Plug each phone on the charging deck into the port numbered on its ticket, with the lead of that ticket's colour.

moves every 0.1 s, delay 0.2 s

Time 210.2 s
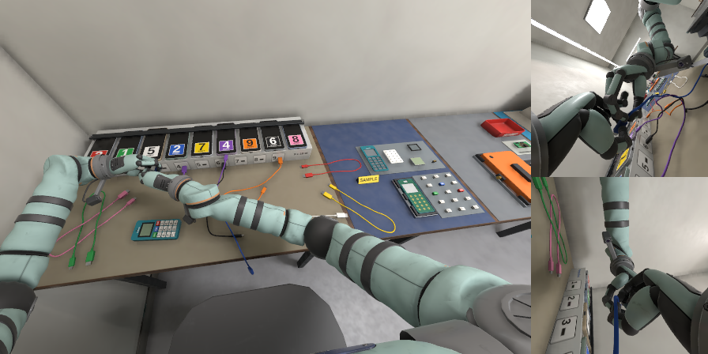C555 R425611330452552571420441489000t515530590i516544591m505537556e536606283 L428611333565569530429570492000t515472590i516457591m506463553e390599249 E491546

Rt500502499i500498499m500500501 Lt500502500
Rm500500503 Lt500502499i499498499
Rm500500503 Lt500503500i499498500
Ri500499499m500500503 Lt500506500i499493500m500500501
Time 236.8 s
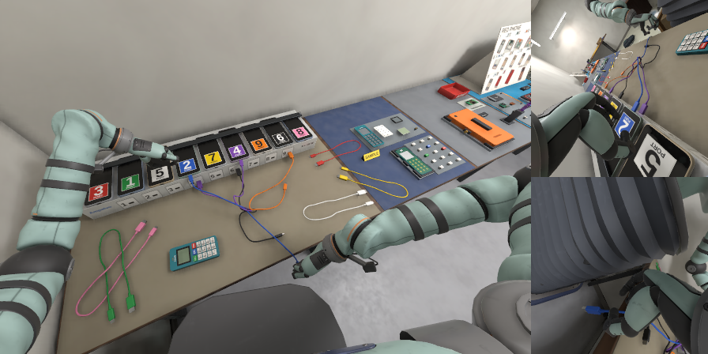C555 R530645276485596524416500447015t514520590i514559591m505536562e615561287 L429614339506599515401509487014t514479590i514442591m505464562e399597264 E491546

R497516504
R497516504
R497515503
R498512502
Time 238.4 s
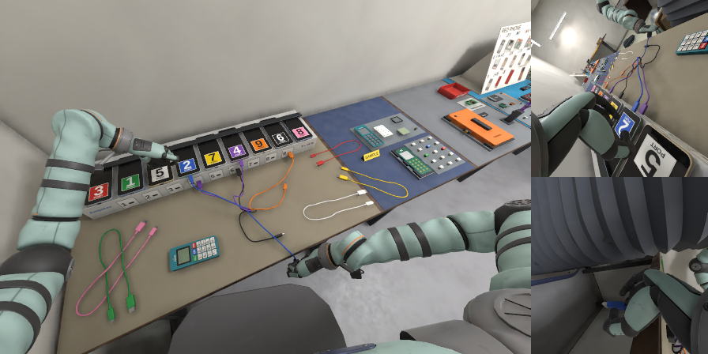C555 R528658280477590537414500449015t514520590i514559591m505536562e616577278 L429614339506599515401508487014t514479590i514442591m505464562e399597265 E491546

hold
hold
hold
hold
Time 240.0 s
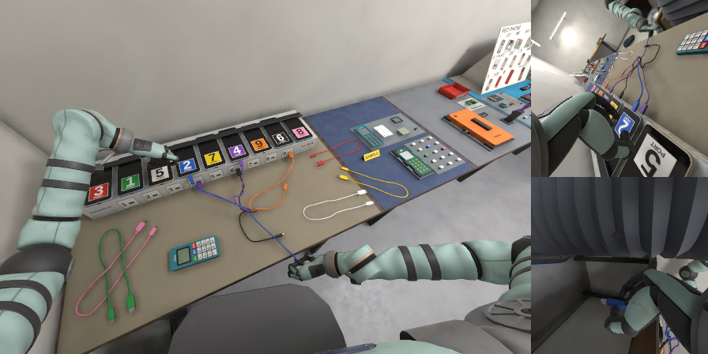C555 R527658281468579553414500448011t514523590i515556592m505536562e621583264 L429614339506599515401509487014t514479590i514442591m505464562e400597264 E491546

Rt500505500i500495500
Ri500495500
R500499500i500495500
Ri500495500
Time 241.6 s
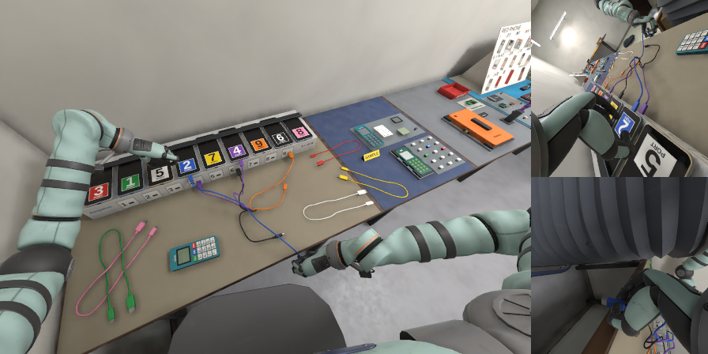C555 R528644280473587542416500446000t515529590i517546592m505537558e621571274 L429614339506599515401508487014t514479590i514442591m505464562e400597264 E491546

R482471507487498492500
R480471508486498490500m500500498
R480473508486498490500
R484478506489498493500
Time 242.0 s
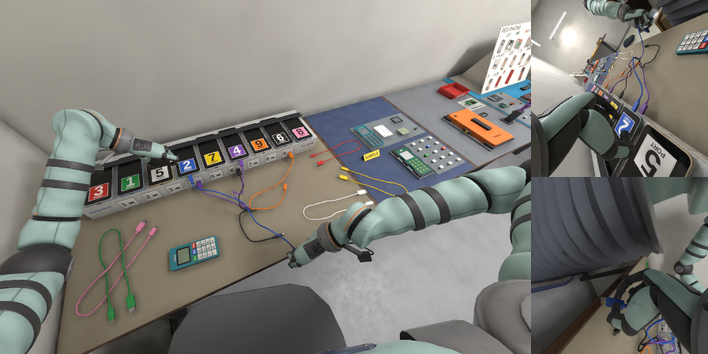C555 R522632282482595526417500444000t515529590i519545592m505537556e614558288 L429614339506599515401508487014t514479590i514442591m505464562e400597264 E491546

R489484504493499495500t501507497m500501498
R494492501
R498497499499500500500
hold
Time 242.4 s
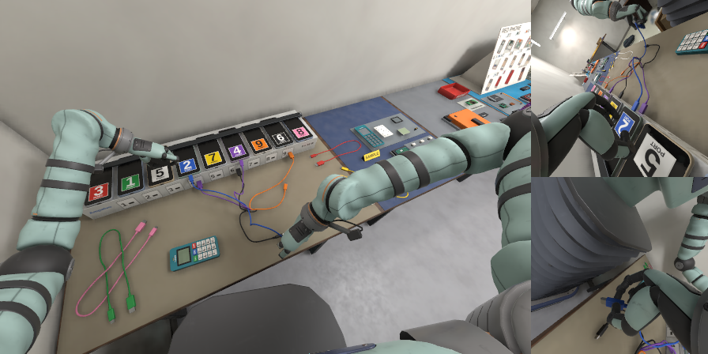C555 R517625284492599512418501443000t515529590i519545592m505537554e602547300 L429614339506599515401509487014t514479590i514442591m505464562e400597264 E491546

hold
hold
hold
R493498500499505499500
R485498501499512499500
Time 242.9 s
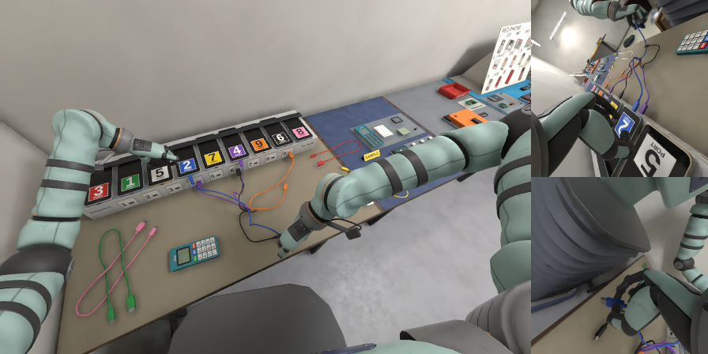C555 R516625284492599512418500443000t515529590i519545592m505538553e601546301 L429614339506599515401509487014t514479590i514442591m505464562e400597264 E491546

R474498502498520499500
R464497503497528499500
R458496505497533499500
R456495506497535500500t502507497
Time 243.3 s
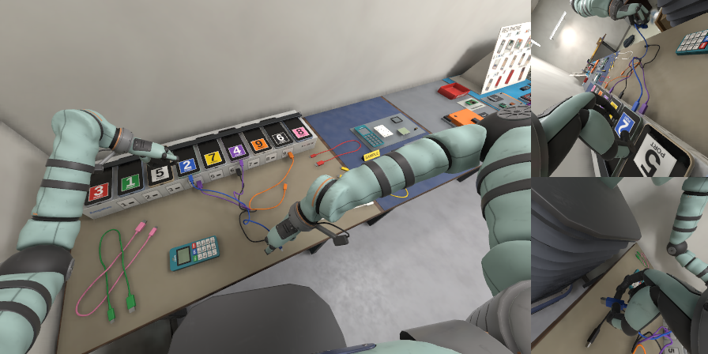C555 R508624286496599510407500462000t515529590i519545592m505538553e597550303 L429614339506599515401508487014t514479590i514442591m505464562e400597264 E491546

R455495505496536501500
R455495505496536502500
R456497507497536502500
R458498508496535502500
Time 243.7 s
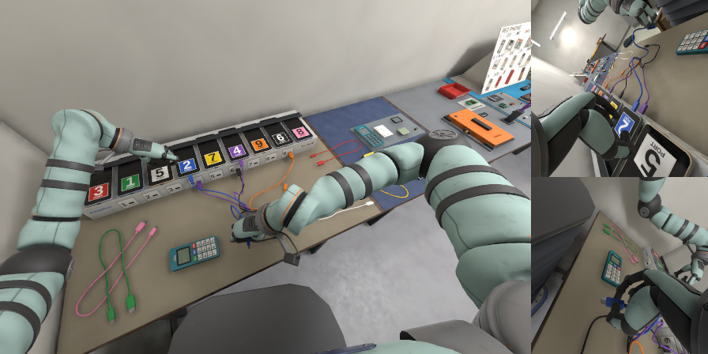C555 R489623288501600504401501514000t516529590i519545592m505538553e583566308 L429614339506599515401508487014t514479590i514442591m505464562e400597264 E491546

R461501510495535503500
R465504514495535505500
R468507517495534506500e465520490
R470509518495534507500e468520487
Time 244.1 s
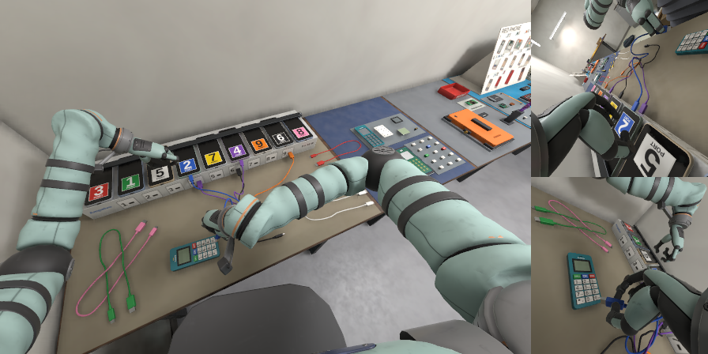C555 R471624293498600496422501562000t516529590i519545592m505538553e562577309 L429614339506599515401509487014t514479590i514442591m505464562e400597264 E491546

R470509519496534509500e468521484
R471510518497534509500e468521481
R473511517498533509500e467518480
R476511515499529508500
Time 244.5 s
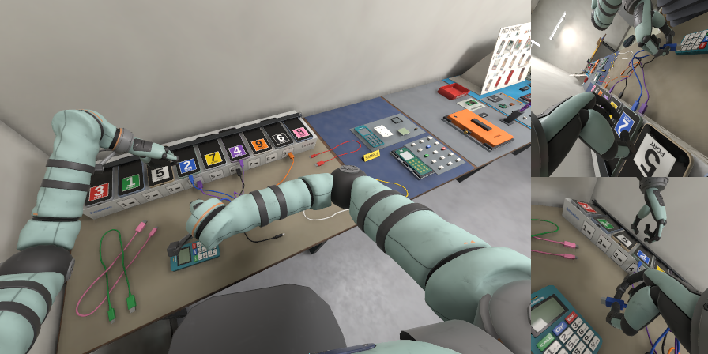C555 R457628301484598493462500593000t516529590i519545592m505538553e547586303 L429614339506599515401509487014t514479590i514442591m505464562e400597264 E491546

R482512510500521506500
R489513506500514504500
R496513503501507502500
R500513500501502501500
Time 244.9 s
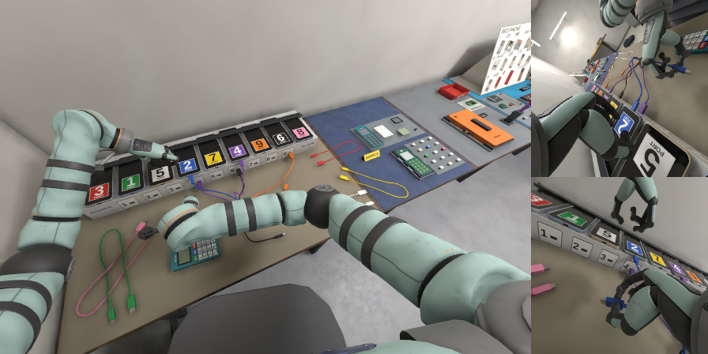C555 R447633307472596499500500600000t516529590i519545592m505538553e534593295 L430614339507599515401509487014t514479590i514442591m505464562e400597264 E491546

R501510499t502508497
R501505499
R501502499
hold
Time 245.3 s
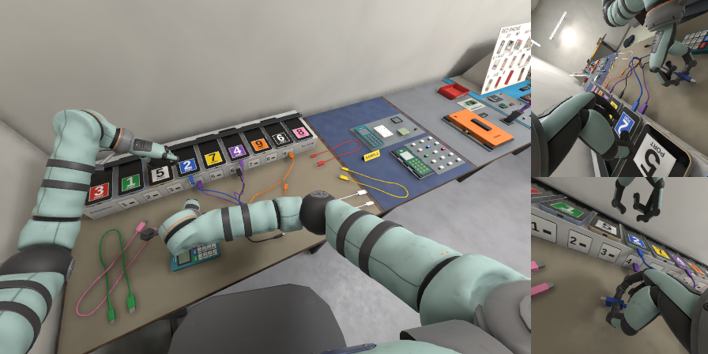C555 R446639308471596501504500600000t516529590i519545592m505538553e532595292 L430614339507599515401509487014t514479590i514442591m505464562e400597264 E491546

hold
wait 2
R502498499
hold
R502498500
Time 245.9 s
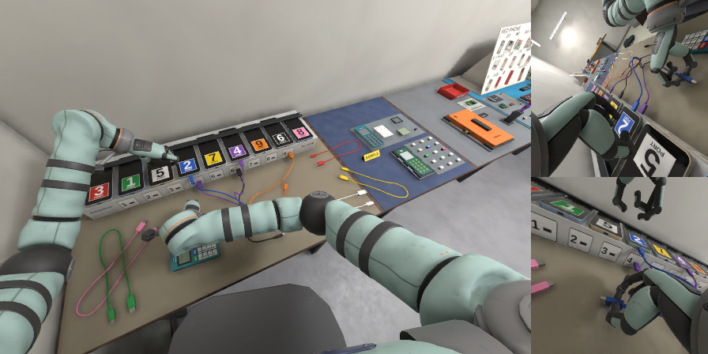C555 R446639308471596501503500600000t517529590i519545592m505538553e532595292 L430614339507599515401509487014t514479590i514442591m505464562e400597264 E491546

hold
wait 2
Rt501504498i499495497
Rt499500500i500499500
Rt500499500i500501500
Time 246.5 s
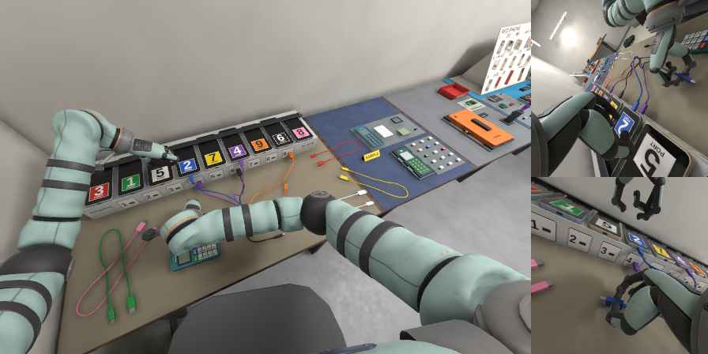C555 R446639308471596501503500600000t517529590i519545592m505538553e532595292 L430614339507599515401509487014t514479590i514442591m505464562e400597264 E491546

Rt500498500i501502500
Rt500498500i500503500
Rt500497500i500504500
Rt499492500i499510500m500499504
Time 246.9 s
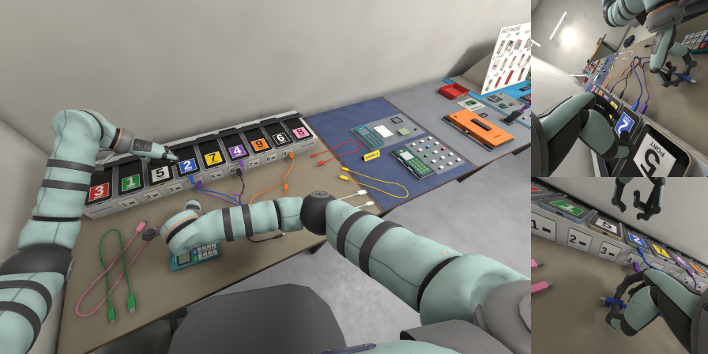C555 R446639308471596501503500600002t516527591i519547592m505538553e532595292 L430614339507599515401509487014t514479590i514442591m505464562e400597264 E491546

Rt498491500i498512499m500499506
Rt498494500i497509499m500499506
Rt498498500m500500505
Ri498501500m500500504
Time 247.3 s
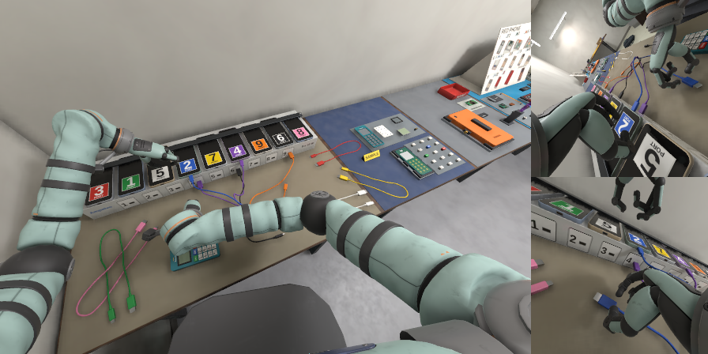C555 R446639308471596501503500600012t516521590i518555592m505537556e532595292 L430614339507599515401509487014t514479590i514442591m505464562e400597264 E491546

Ri498500500
Ri498500500
hold
hold
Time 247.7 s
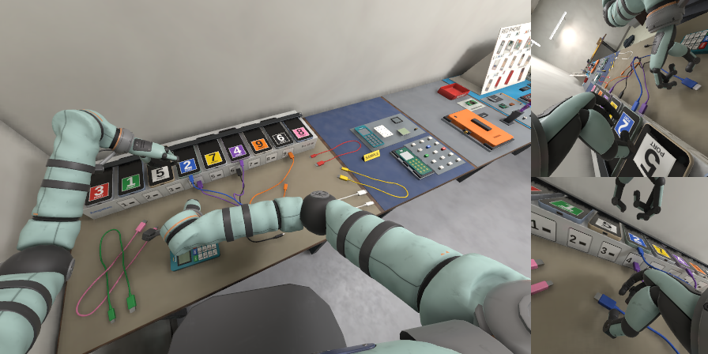C555 R446639308471596501503500600016t514519590i515560591m505536562e532595292 L430614339507599515401509487014t514479590i514442591m505464562e400597264 E491546

hold
R501498499
R501497499
R501494499
R502490499500500499500
R503486499500499496500e497493504
R505482498500498492500e493491504
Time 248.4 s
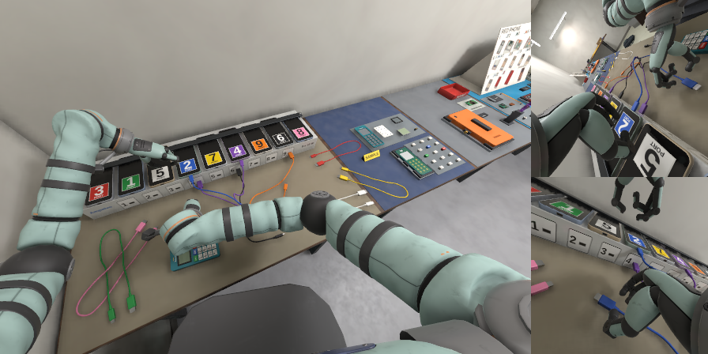C555 R446638308471596501503500600016t514519590i514559591m505536562e532595292 L430614339507599515401509487014t514479590i514442591m505464562e400597264 E491546

R507480498500498488500e490491502
R508481497500497485500e487489502
R507484498500497485500e487485504
R506489498500498488500e489486505
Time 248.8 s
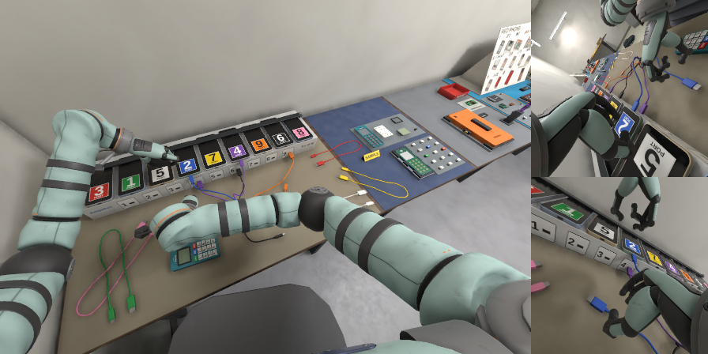C555 R448632308482598500501500600016t514519590i514559591m505536562e530592294 L429615339507599515401509487014t514479590i514442591m505464562e400597264 E491546

R504493498500499493500e493490503
R503496499
hold
hold
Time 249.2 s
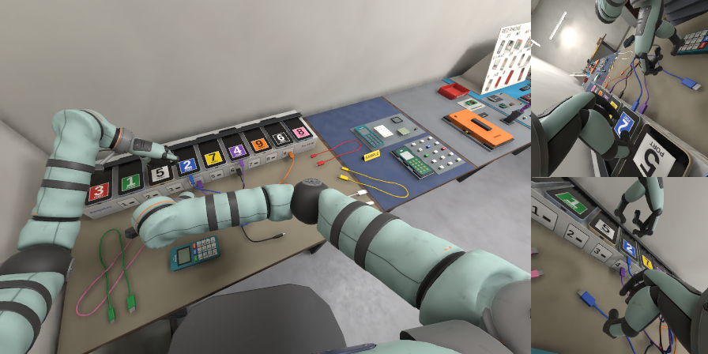C555 R451627307500600500498500600016t514519590i514559591m505536562e526587295 L430614339507599515401509487014t514479590i514442591m505464562e400597264 E491546

hold
R501496499t500501500i500499500e499496502
R501493499t500504499i500497499m500500499e498491505
R502487499t500501500i500499500m500500501e498486508
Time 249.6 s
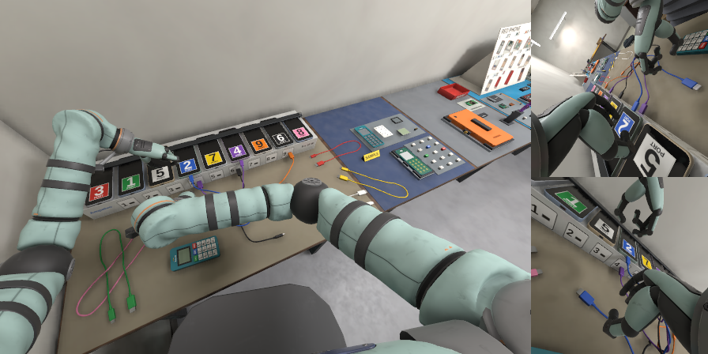C555 R451627307500600500498500600016t514519590i514559591m505536562e526587295 L430615339507599515401509487014t514479590i514442591m505464562e400597264 E491546

R503480499t500504499i500497499m500500499e499486508
R509474502501499499500t500500501i500500501m500500501
R516470505502498499500t500501500i500498500m500501500
R525469509504497498500i500500501m500500501e519473522
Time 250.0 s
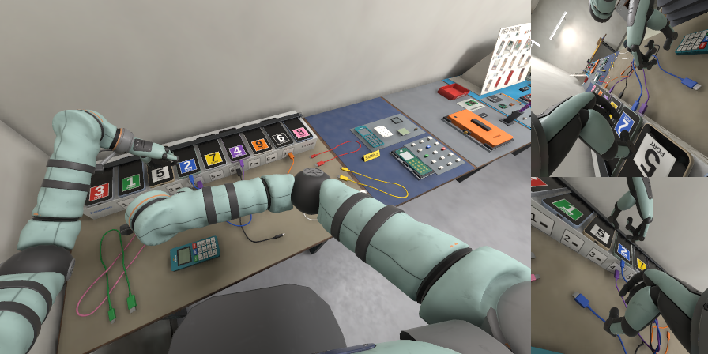C555 R452621307500600500497500600012t514522590i514557591m505536562e526582298 L430615339507599515401509487014t514479590i514442591m505464562e400597264 E491546

R535470513505495497500e528457530
R543472515505494497500t500499500e538464526
R548474517506494497500
R550475518507494496500
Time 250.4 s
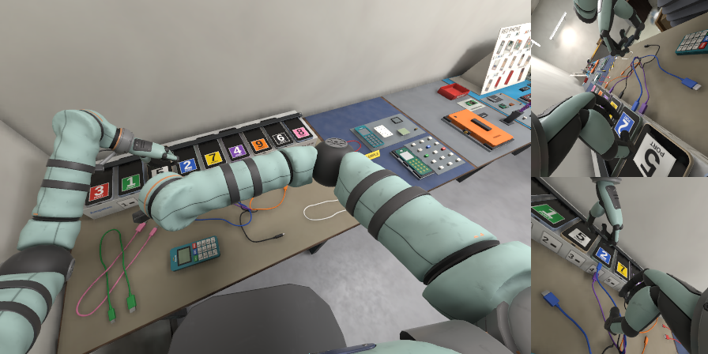C555 R464608312503600507491494599012t514522590i514557592m505536563e534571307 L430614339507599515401509487014t514479590i514442591m505464562e400597264 E491546

R550475518507493496500
R550475517506493497500e555494502
R550476517506493497500
R551476518507493497500
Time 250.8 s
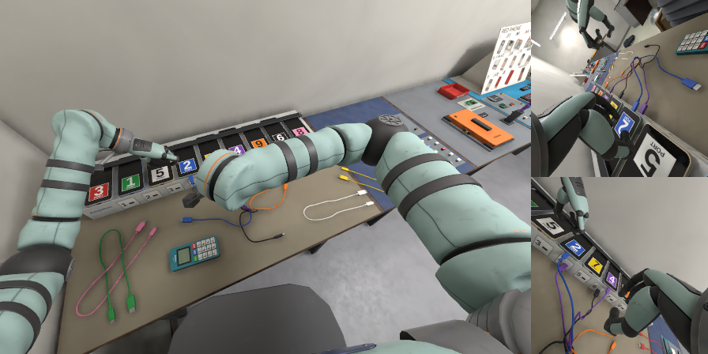C555 R486598320506598517480484597013t514521590i514557592m505536563e556562313 L429614339507599515401509487014t514479590i514442591m505464562e400597264 E491546

R550476518507493497500e559500486
R550476518507493498500e560501480
R550476518508493498500
R550475517508493498500
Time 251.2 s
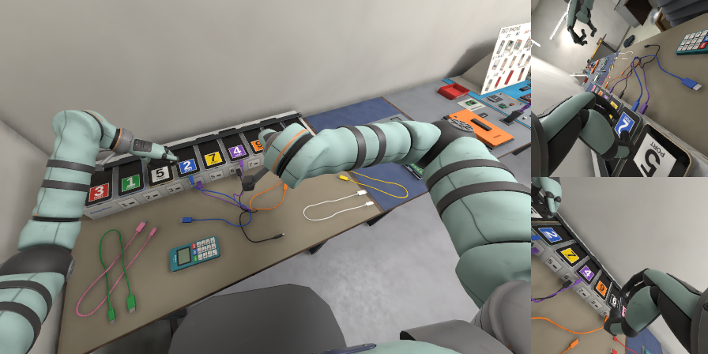C555 R507587329506596527469476592013t514521590i514557592m505536563e581561310 L429615339507599515401509487014t514479590i514442591m505464562e400597264 E491546

R550475517507492498500
R550476517507492498500
R548476517508493499500
R543479515507493499500
